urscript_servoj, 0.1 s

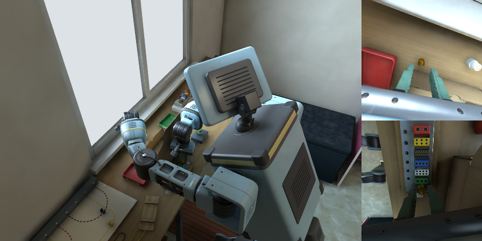R joints 116 13 -94 107 84 -87 -15, 408 13 842, 0 0 -100, 94 33 1, 25. L joints 115 8 -88 50 86 -89 53, 649 84 849, -1 0 -100, 20 -98 0, 34. Torso joints 366. Base. Camera -113 770 1941, 43 -61 -67, -82 -57 -1
servoj([2.0200, 0.2224, -1.6350, 1.8687, 1.4730, -1.5111, -0.2568]) # right
rq_move(198) # right
servoj([2.0149, 0.1366, -1.5411, 0.8727, 1.5066, -1.5461, 0.9328]) # left
rq_move(177) # left
set_torso([0.366])
set_base([0.000, 0.000, 0.0000])

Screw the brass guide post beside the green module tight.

servoj([2.0195, 0.2197, -1.6347, 1.8644, 1.4731, -1.5112, -0.2599]) # right
rq_move(255) # right
servoj([2.0146, 0.1360, -1.5412, 0.8709, 1.5066, -1.5459, 0.9317]) # left
